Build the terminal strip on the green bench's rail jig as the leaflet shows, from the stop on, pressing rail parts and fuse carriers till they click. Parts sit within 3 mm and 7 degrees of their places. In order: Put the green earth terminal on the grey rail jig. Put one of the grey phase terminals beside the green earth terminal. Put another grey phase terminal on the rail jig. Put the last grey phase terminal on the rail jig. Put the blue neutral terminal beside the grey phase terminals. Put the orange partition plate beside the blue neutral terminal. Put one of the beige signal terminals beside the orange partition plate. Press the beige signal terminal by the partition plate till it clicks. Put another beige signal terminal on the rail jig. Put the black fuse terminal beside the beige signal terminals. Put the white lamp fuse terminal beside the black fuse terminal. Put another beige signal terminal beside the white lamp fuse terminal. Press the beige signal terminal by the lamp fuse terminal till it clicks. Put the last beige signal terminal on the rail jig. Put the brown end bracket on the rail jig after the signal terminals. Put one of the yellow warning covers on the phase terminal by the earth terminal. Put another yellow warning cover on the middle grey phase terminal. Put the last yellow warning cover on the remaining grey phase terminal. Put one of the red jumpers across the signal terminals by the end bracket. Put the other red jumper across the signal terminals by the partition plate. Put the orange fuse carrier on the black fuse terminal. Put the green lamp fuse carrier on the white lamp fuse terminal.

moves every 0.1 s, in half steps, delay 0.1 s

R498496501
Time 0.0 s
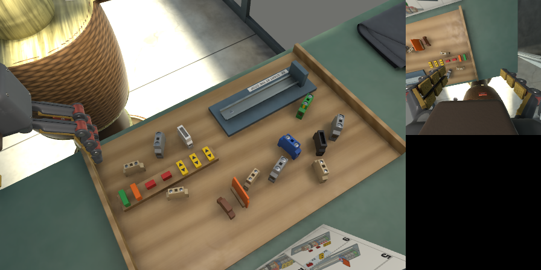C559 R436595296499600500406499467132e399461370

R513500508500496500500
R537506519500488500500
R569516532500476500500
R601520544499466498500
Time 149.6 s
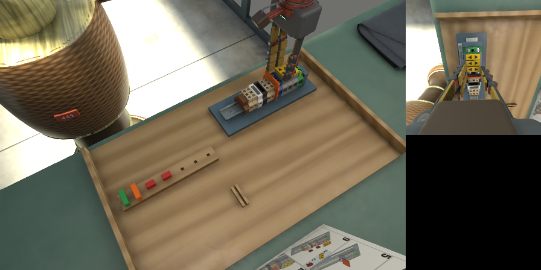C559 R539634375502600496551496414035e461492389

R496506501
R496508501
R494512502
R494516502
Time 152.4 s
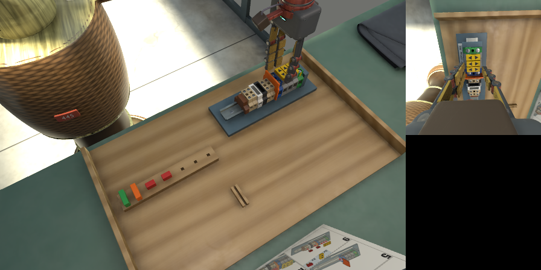C559 R539634375502600496551496414046e460492389

R447462460
R420478437
R406488423
R399498420501500502500
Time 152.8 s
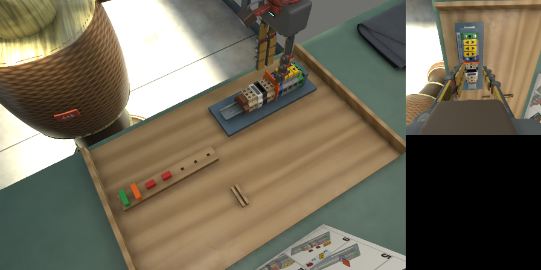C559 R526626365502600497551496414039e449483384

R399498420
R397498420501500502500
R396496418
R395496417501500502500
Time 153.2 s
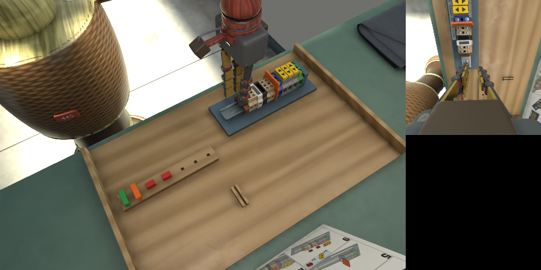C559 R508626349502600498551497414024e440479378

R396498418
R396502418499500504500
R398504418
R400514417499500503500
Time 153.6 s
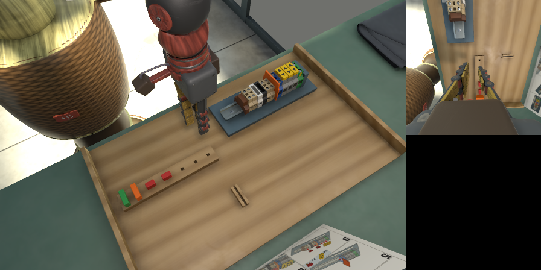C559 R486626331502600499551499414024e429476370

R401524421501500502500
R414540431
R431556444
R455558465
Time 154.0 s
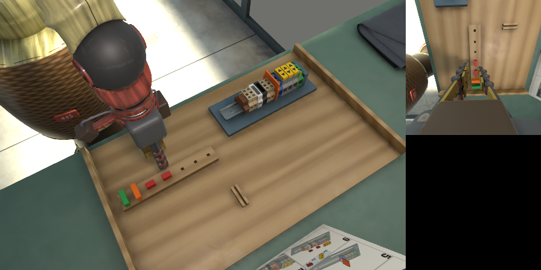C559 R466632315501600501551500414024e423478360

R477548485
R492528496
hold
R498498501
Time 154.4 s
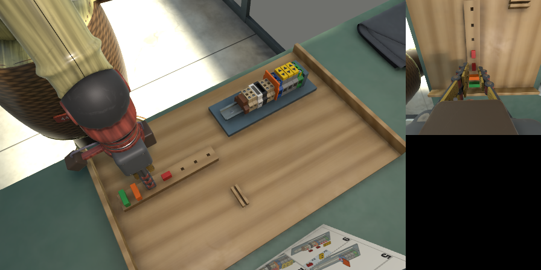C559 R461642310500600501551500414024e424483353

hold
R498500501
R498510501
R497522499
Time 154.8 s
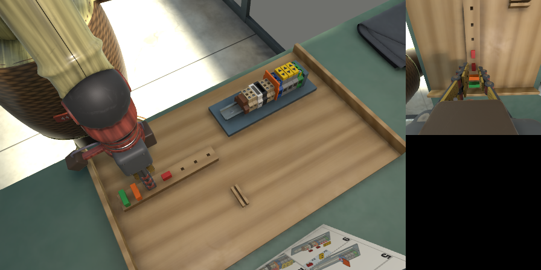C559 R460643310500600500551500414024e425484353

R497526499
R498522501500500500476
R496514501
R496504501
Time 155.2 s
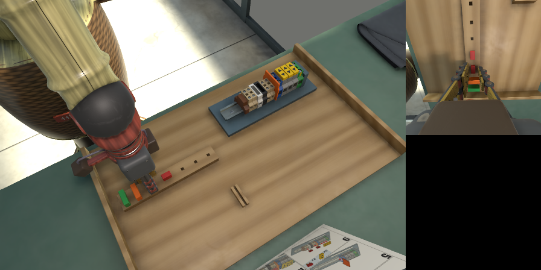C559 R461648310500600500551500414024e427487350

hold
hold
hold
hold
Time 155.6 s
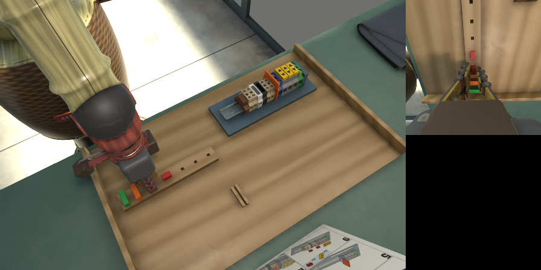C559 R460649310500600500551500414012e427488349

hold
hold
R501470502
R505442509
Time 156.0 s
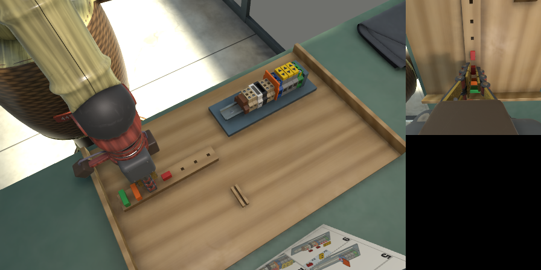C559 R460649310500600500551500414011e427488349

R521414524
R542408545
R567428563
R585458578
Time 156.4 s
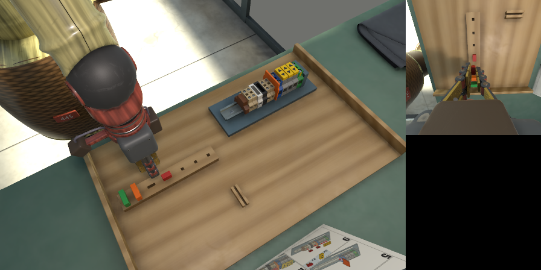C559 R465634314500600499551499414011e423478359

R593482588
R596492589
R595498591
R595500591
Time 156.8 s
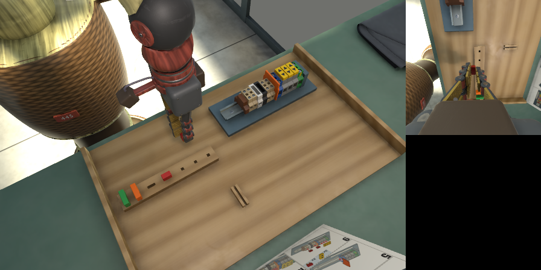C559 R487629334499600499551500414011e433477371

R595500591
R594502589
R587504583
R578508574
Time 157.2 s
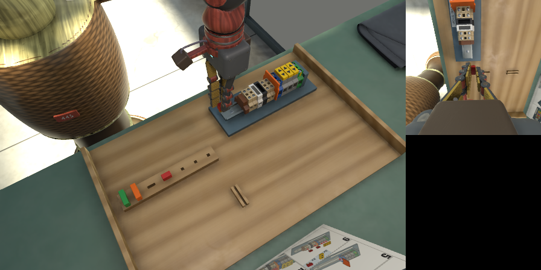C559 R505629350499600499551499414011e441480377

R557514558
R537514538
R518508519
hold
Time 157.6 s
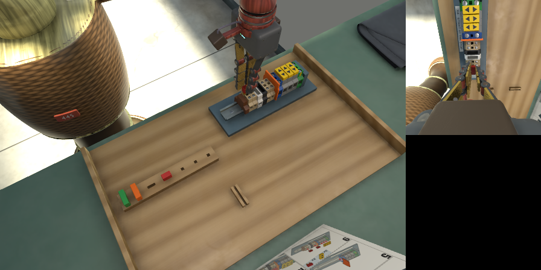C559 R518632362499600499551500414011e449484382

hold
R496498501
hold
hold
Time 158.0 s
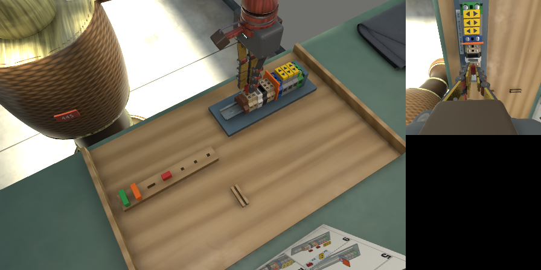C559 R518633363500600500551500414011e450485383

hold
R499500503
R499504503
R498508501
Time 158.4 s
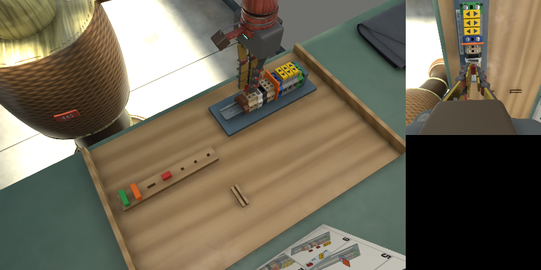C559 R519634363500600500551500414011e450485383

R498506501
R496506501
R496506501
R496506501
